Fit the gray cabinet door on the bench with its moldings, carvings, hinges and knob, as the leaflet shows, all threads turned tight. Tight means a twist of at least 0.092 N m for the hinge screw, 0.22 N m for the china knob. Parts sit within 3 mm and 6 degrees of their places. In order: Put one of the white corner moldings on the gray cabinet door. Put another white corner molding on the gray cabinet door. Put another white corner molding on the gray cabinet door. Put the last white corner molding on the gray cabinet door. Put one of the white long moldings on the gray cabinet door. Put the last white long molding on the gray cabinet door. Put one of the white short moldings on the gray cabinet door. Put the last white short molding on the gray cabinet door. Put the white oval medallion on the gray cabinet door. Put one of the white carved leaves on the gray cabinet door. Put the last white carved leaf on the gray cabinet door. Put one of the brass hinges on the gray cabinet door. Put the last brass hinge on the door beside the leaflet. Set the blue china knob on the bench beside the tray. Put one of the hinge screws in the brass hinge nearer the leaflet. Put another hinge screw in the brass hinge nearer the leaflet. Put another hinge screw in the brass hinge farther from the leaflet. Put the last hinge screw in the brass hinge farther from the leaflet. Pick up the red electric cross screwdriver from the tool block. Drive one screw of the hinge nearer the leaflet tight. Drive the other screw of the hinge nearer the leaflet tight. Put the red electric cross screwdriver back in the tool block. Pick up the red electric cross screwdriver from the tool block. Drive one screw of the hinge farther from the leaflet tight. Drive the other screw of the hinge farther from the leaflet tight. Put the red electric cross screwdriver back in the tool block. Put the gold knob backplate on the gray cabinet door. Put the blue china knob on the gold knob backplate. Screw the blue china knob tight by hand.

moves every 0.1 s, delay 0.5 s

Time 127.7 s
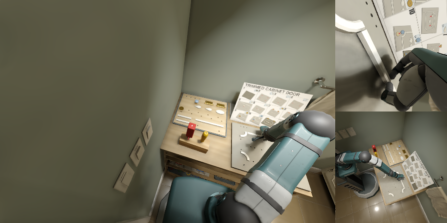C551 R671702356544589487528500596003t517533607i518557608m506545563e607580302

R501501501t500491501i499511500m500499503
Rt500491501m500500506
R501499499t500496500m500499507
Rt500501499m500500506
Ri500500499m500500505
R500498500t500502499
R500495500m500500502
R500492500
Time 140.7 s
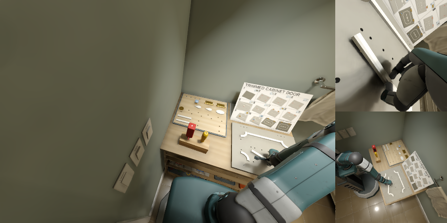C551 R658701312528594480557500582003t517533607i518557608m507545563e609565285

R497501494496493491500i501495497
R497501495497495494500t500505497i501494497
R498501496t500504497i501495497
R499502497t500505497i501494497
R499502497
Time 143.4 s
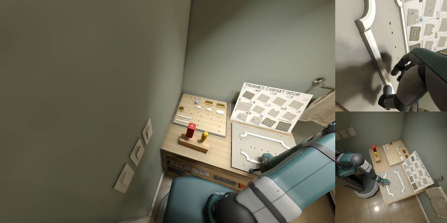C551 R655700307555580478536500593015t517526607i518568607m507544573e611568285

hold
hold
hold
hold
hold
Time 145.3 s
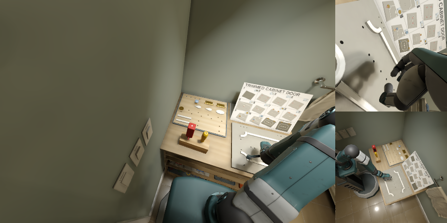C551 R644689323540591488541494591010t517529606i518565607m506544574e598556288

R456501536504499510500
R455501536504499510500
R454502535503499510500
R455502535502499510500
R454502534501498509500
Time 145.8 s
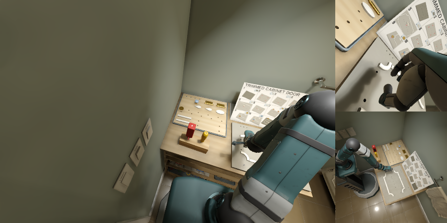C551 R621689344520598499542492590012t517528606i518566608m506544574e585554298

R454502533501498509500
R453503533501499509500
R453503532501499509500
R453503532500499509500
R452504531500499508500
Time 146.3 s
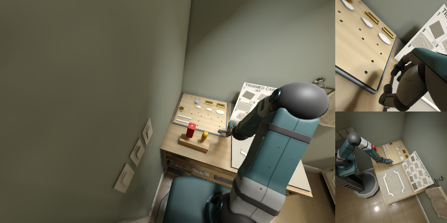C551 R600689360504600504542494591012t517528606i518566608m506544574e576555304

R451504531500499508500
R452504530499499507500
R452505528499499507500
R452505527499499506500
R454505524499498505500
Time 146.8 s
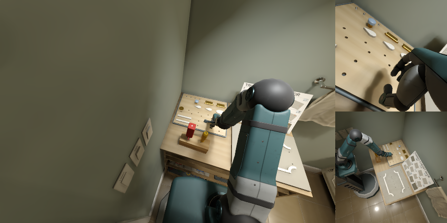C551 R576691377488599505540500592012t517528606i518566608m506544574e565559312

R459505520499497503500
R467504515500496502500
R474503511501496501500
R481502507
R485502505500498500500
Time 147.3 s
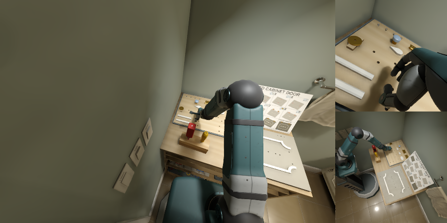C551 R551693393476597503538507592012t517528606i518566608m506544574e554565319

R492501503500498500500
hold
hold
hold
hold
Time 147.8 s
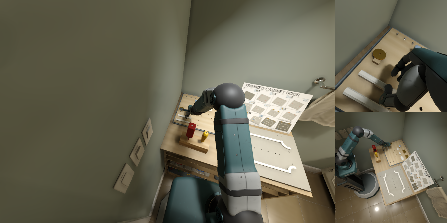C551 R535696400472596500532509594012t517528606i518566608m506544574e546570322

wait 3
R500509500
R501518500
R501520500
R501515500
R501509499
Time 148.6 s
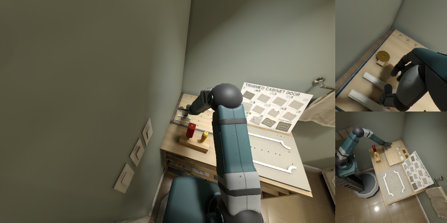C551 R533696401473596500531509595012t517528606i518566608m506544574e545571322

R500505499
hold
hold
R500500500
hold
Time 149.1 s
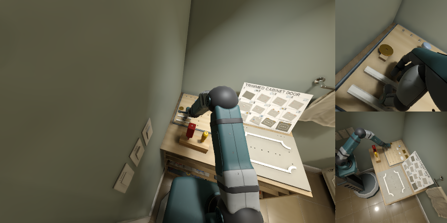C551 R533703401473596500531509595012t517528606i518566608m506544574e545576325

Rt500505500i500495500
hold
Ri500495500
Ri500495500
Rt500501500i500495500
Rt500502500i500495500
Rt501500500i500499500
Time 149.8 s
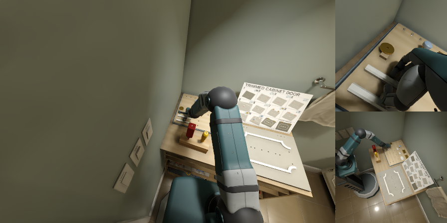C551 R533704401473596500531509595009t517530606i518564608m506544574e545577326

Rt500500499i500498498
Rt501503498i501496497m500500497
R500500500t500503498
Rt500505498i501495498m500500497
Ri501494498m500500497
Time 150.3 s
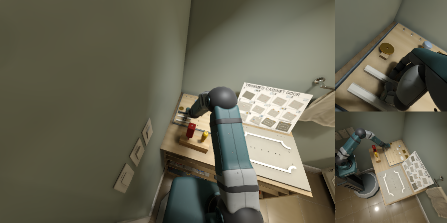C551 R533704401473596500531509595003t517533607i518558609m506544574e545577326

Rt500505497i501493497m500500497
Rm500500497
hold
Rm500500497
R500496500
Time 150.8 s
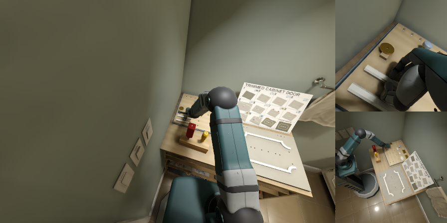C551 R533704401473596500531509595003t518533606i518558608m506544571e545577326

R500492500
R501488500m500500497
R503485499500501500500
R511483495500502500500
R521483490500504500500
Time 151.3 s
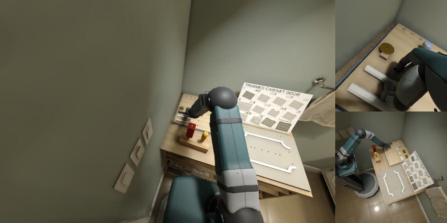C551 R533704401473596500531509595003t518533606i518558608m507544566e545577326

R533485483500507500500
R543488479500509500500
R549491476500510500500
R550493475500510500500
R550495475499510500500
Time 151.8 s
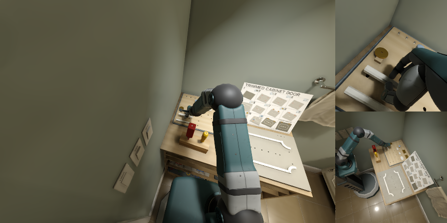C551 R536697399473596501533509594003t518533606i518558608m507544563e546572323

R551495475499511500500
R552496475500511500500
R552497475500511500500
R552498475500512500500
R552498475499512500500
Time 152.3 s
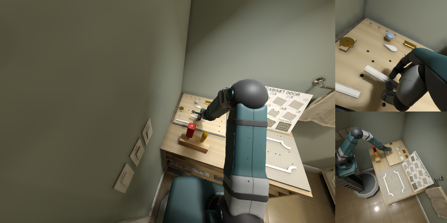C551 R559691388473596506548508587003t518533606i518558608m507544563e556563317

R553498475499512500500
R553498474500512500500
R553498474500513499500
R553499474500513499500
R553500474500512500500
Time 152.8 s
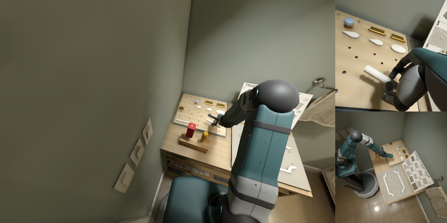C551 R585690375474596511565509575003t518533606i518558608m507544563e569558310

R552500474500512500500
R552500474500512500500
R552500474500512500500
R552501473500511500500
R552501473500511499500
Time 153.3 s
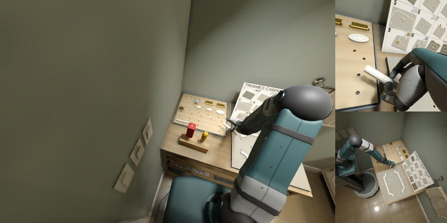C551 R611689363477596517580509559003t518533606i518558608m507544563e581557303

R552502473500511499500
R551502474500511500500
R551502473500511500500
R551502473500510500500
R552503473500510499500
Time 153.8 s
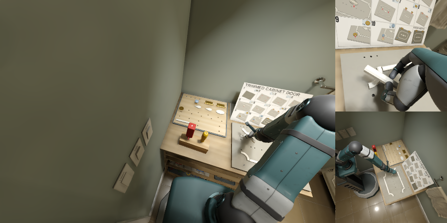C551 R638689350481596521591509540003t518533606i518558608m507544563e593558296

R551504474500509499500
R551505474500509500500
R550505474500509500500
R546507475500508500500
R540507478500506499500
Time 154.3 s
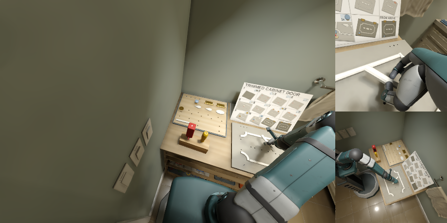C551 R664690337485596524597509522003t518533606i518558608m507544563e604563289

R532508482500505499500
R525508486500504499500
R518509490
R512510493500502500500
R506510497500501500500
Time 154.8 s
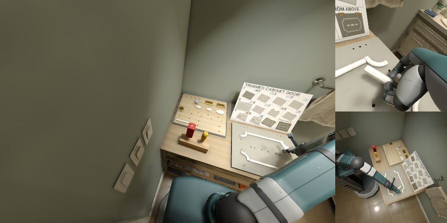C551 R689693325489596526599510506003t518533606i518558608m507544563e615572282

R502510499
R500508499
R500506499
R500503500
hold
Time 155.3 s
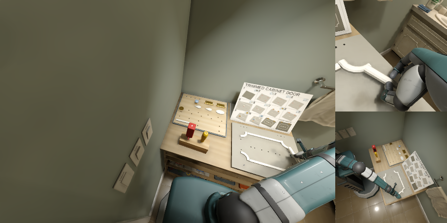C551 R699698320491596527600509501003t518533606i518558608m507544563e621580279

hold
R502501499
R503500499t500505498i502492495m500501500
R503500500
R503501500
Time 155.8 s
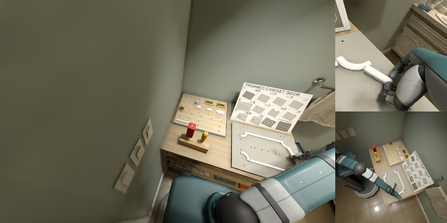C551 R700701320491596527600509501003t518533606i518558608m507544563e622582280

R503501500
R502502500
R502502501
R502502501t500505497i501494497
R501503500
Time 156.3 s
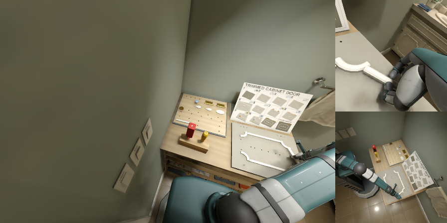C551 R701701319491596526600509501003t518533607i519557608m507545563e622583279

R500504500
hold
hold
R502502501
R503500501499500500500
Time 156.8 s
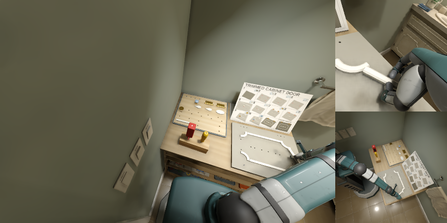C551 R702701320491596526600509501003t517533607i519557608m507545563e623584280

hold
R500502500
R498502500500500500500
R497503500
hold
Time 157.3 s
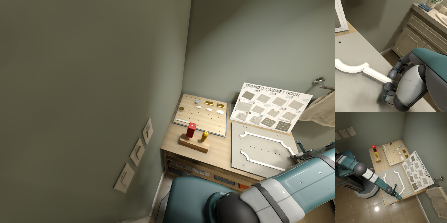C551 R702701320491596526600509501003t517533607i520557608m507545563e623584280

R498503500
R499504500
hold
R499505500
hold
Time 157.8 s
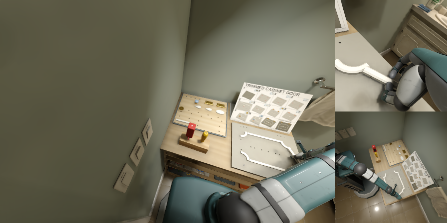C551 R702701320491596526600508501003t517533607i520557608m507545563e623583280

hold
R502502500
R503500500
hold
R500502500t502505497i500494497
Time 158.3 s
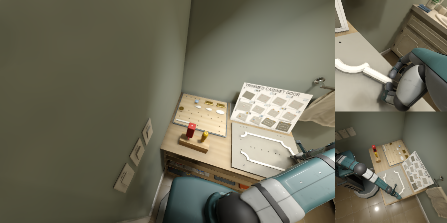C551 R702701320492596526600508502003t517533607i520557607m507545563e623584280

R498502499
hold
R498503499
R498503500
R499503500
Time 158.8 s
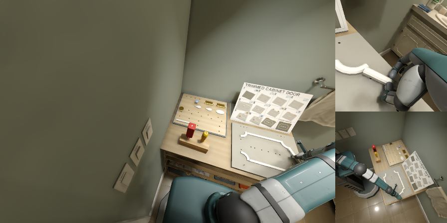C551 R702701320491596526600509502003t517533606i519558608m507545563e623584279

R501502500
hold
R501502501
R501502500
hold
